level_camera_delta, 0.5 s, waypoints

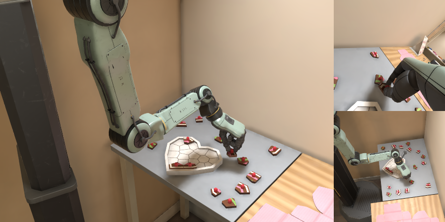R 224 838 1089, 1 100 1, 96 0 -28, 0, tips 19 44 148, 21 71 150, 8 54 76, -13 51 67. Camera 1719, -2 52 86, 100 4 0

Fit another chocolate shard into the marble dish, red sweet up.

R454501506499562501500t501508498i501492498m500500500r500500500
